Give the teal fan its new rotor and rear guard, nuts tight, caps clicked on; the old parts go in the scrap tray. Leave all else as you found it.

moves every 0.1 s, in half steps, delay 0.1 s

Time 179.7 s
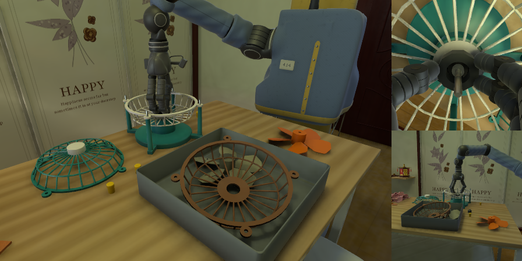C526 R473568441501600500472500404041t500467676i515530678m485533678e451468546

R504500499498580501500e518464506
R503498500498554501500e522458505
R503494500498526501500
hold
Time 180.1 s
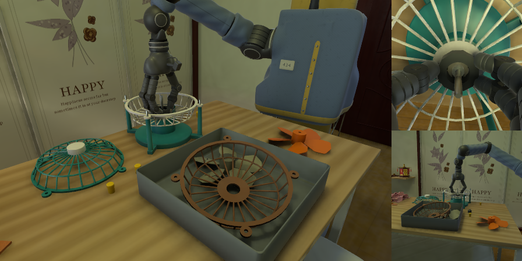C526 R473568441501600500431500428041t500467676i515530678m485533678e454462547

hold
R503494503497500500500
Rt500509498i500493498m500491498
Rt500503499i500498499m500497499
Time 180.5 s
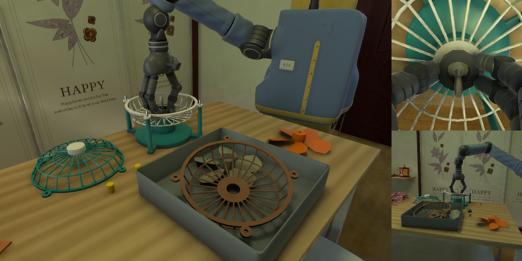C526 R473568441501600499430500429042t500467676i515530678m485533678e454462547

R503492503t500499500i500501500m500501500
Rt500497500i500502500m500502500
Rt500496500i500503500m500503500
Rt500495500i500503500m500504500
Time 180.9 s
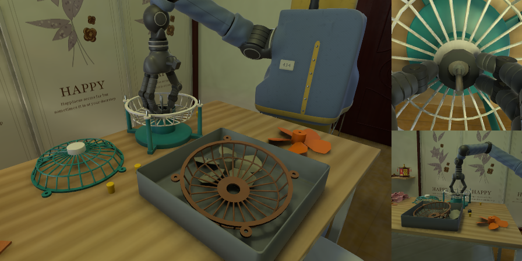C526 R473567441501600499430500429046t500465676i515533678m485535678e454462548

Rt500495500i500508500m500505500
Rt500496500i500506500m500503500
hold
R502498499500496500500
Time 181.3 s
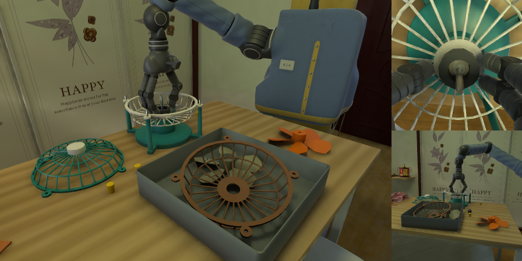C526 R473567441501600498430500429057t500460676i515539678m485540678e454462548

R500500497501476502500
R499502498503450503500e509488485
R499500498503424503500
R502496499501408502500e509484495
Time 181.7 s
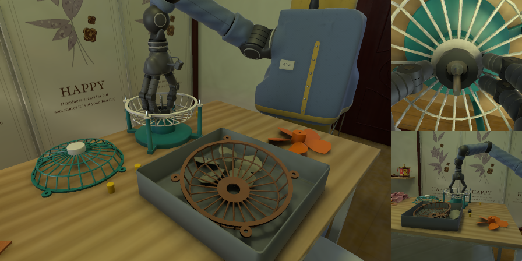C526 R472568441500600500449500414058t500459676i515540678m485540678e455461547

R501498502500400500500
R503498503500398500500e508486501
R503498500500398500500
R503496500500398500500e512482498
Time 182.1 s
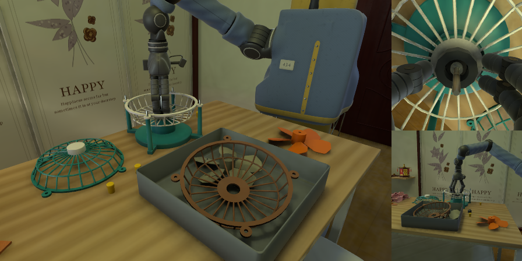C526 R472568441500600500518500402058t500459676i515540678m485540678e457457546

R503496500500398500500
R503496500500398500500e512484498
R501498502500398500500
R503498500500398500500e512482498
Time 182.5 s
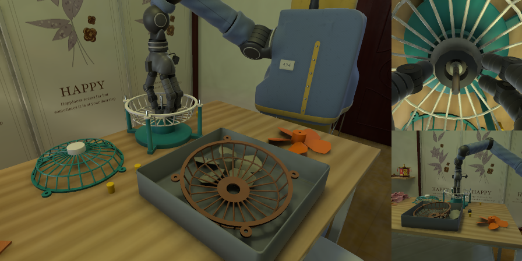C526 R472568441500600500580500440058t500459676i515540678m485540678e460453546

R503498500500398500500
R502496499500398500500e515480496
R500496500500398500500
R503496500498398501500e516480497
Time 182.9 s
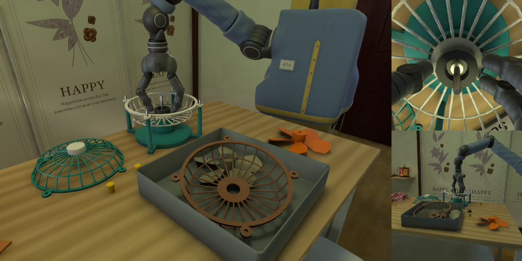C526 R472568441500600500600500509058t500459676i515540678m485540678e463449546

R503496500498398501500
R504496499500398500500
R503498500500398500500e517480492
R503498500500398500500
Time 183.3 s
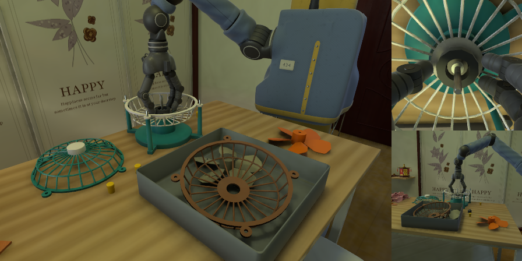C526 R472568440500600500568500574058t500459676i515540678m485540678e466444545

R503496500500398500500
R503496500500398500500e519480492
R503496500500400500500
R504496502500402500500
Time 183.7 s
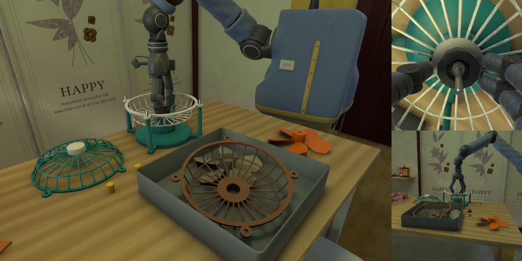C526 R472568440500600500501500600058t500459676i515540678m485540678e471439544

R503496500500402500500e502500499
R501498502500402500500i500499500m500499500e493508501
R503498500500402500500t500504501i500495500m500495500e493508501
R503498500500402500500e496504498
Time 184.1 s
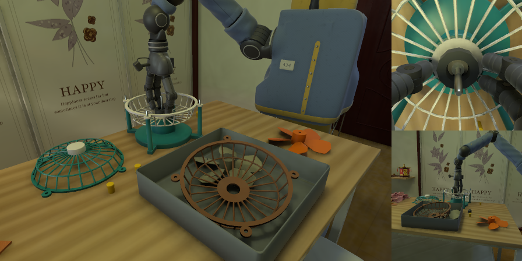C526 R472568440500600500435500576057t500459676i515539678m485539678e473437543

R503498500500408500500t500505500i500495500m500494500e488512502
R503496500500420500500t500506500i500495500m500494500e468534508
R503498500500442500500t500506500i500495500m500499500e456550509
R503498500500470500500t500506500i500495500e464544506
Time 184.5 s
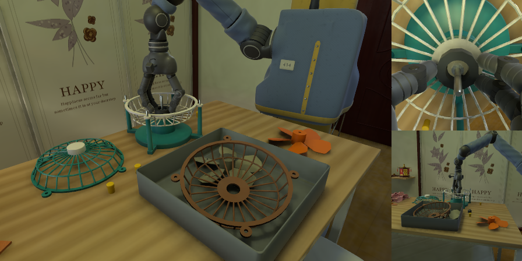C526 R472568441500600500403500525046t500465677i515534678m485534679e470440544

R503498500500490500500t500500499i500494500
Rt500504499i500498499m500496499e489514499
R503496500500510500500t500509497i500495498m500492498
R503496500500534500500t500515496i500491497m500489497
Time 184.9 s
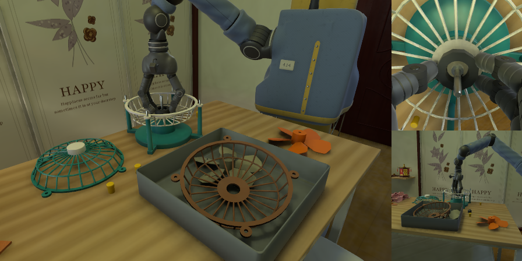C526 R472568440500600500401500517044t500466677i515531678m485534678e466445545

R501496502500560500500t500516495i500490497m500488497
R501496502500582500500t500515496
R503496500500596500500e484522500
R504496502501602502500
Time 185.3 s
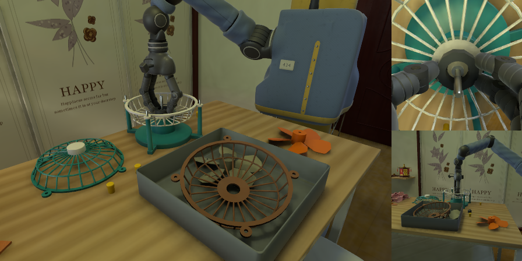C526 R472568440500600500420500559042t500467676i515530678m485533678e463448546

R504496502501604502500
R504496502500604500500e483524501
R504496502500602500500
R504496502500602500500
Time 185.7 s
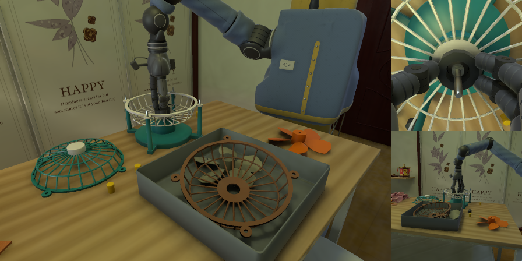C526 R471568440500600500481500598042t500468676i515530678m485533678e460453546

R506496501500602500500e486522501
R506496501500604500500
R507496499501604502500
R507496499500602500500e489520499
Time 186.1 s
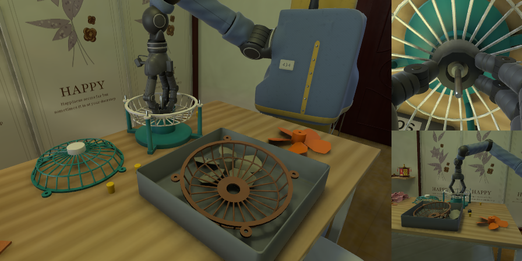C526 R471568441500600500553500585042t500468676i515531678m485533678e457457547

R506496498498602501500
R506496498500602500500
R506496498500600500500e487520497
R506496498500600500500
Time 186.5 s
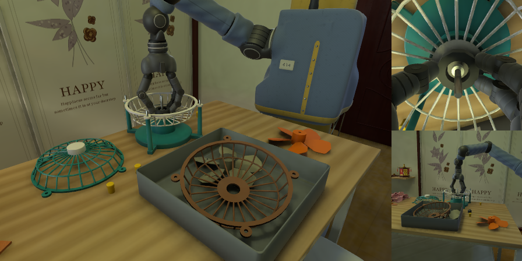C526 R471568441500600500596500528042t500468676i515531678m485533678e455461547

R505496496498598501500e492516499
R505496496498598501500
R505494496500598500500
R503496495500598500500e492518496
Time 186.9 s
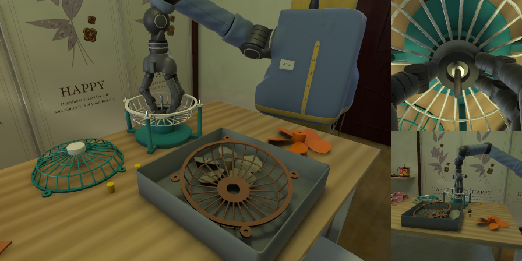C526 R472568441499600500591501458042t500467677i515530678m485533678e453464547

R503496495498598501500
R503494495498598501500e493514501
R502496496499598498500
R502496496500598500500e492514499
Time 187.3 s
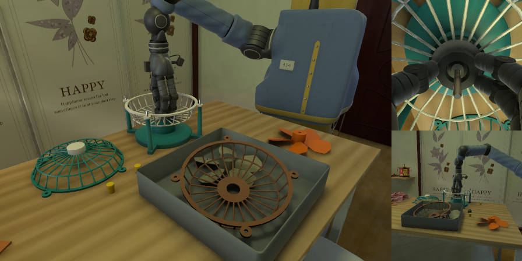C526 R472568441500600500542500409042t500467677i515530678m485533678e452467546

R502496496498596501500e496508498
R502496496498594501500e507486499
R500496497498594501500e507488502
R500496497498592501500e503494500
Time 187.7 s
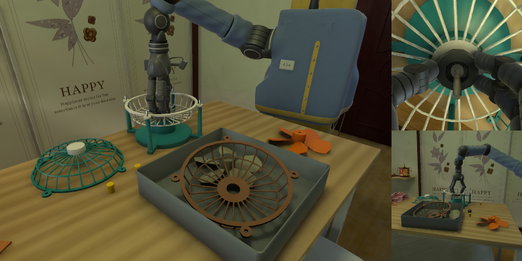C526 R472569441500600500475500403042t500467677i515530678m485533678e452467546

R500496497498580501500e507484502
R500496500500564500500t500511497i500494498m500492498e508482501
R500494500500536500500t500503500i500498500m500498500
R500494500498514501500t500499500i500501500m500501500
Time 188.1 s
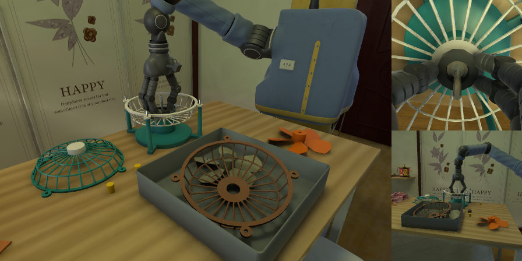C526 R472569441500600501429500429042t500467677i515530677m485533678e454463546

R500494500498502501500t500498500i500502500m500502500
Rt500497500i500504500m500504500
R503496500t500496500i500505500m500505500
Rt500494499i500508500
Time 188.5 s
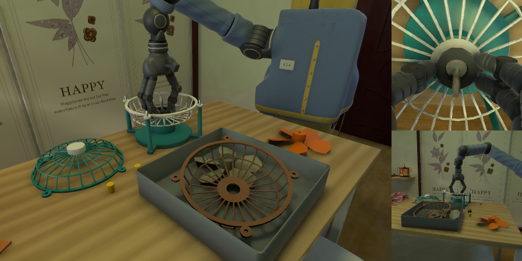C526 R472568441500600500427500431049t500463677i515533678m485536678e454463546

Rt500496499i500506500m500503500
hold
R503496500500490500500
R504496502500466500500
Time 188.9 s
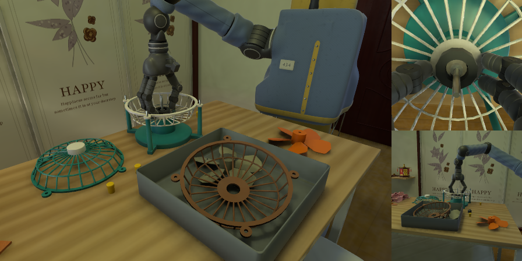C526 R472568441500600500428500431058t500458676i515539678m485539678e454463546

R504496502500440500500e504494502
R504498502500418500500
R503498500500406500500e507488499
R503498500500400500500
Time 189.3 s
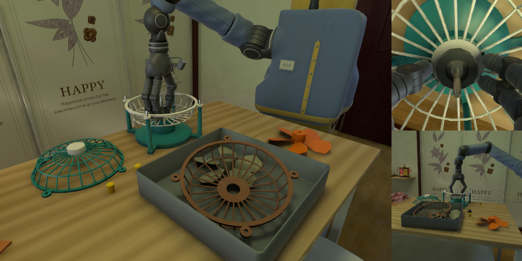C526 R472568441500600500467500406058t500458676i515539678m485539678e455462547

R503496500500400500500e507486499
R501496502500400500500
R501496502500400500500e510484500
R503498500500400500500
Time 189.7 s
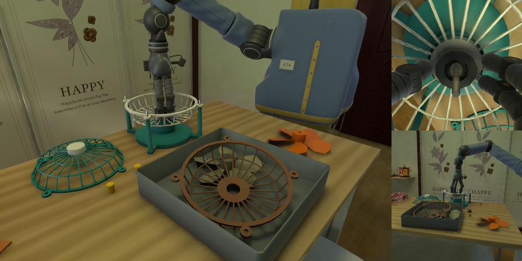C526 R472568441500600500538500407058t500458676i515539678m485539678e456458547

R503496500500400500500e510484497
R503496500500400500500
R503498500500400500500e510484497
R501498502500400500500
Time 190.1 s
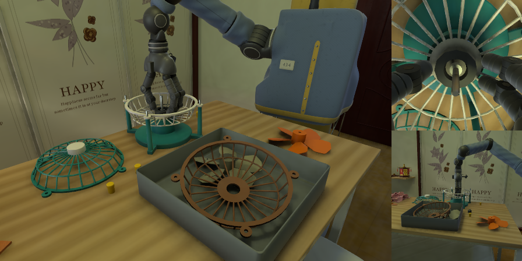C526 R472568441500600500590500456058t500458676i515539678m485539678e459454546

R503496500498400501500e512482498
R503496500498400501500
R503496500500400500500e515482496
R503496500500400500500
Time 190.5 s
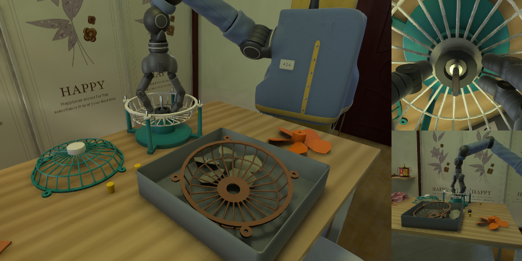C526 R472568441500600500597500526058t500458676i515539678m485539678e461450546

R502496499500400500500e515482496
R501498502500400500500
R503498500500400500500e515480493
R503498500498400501500
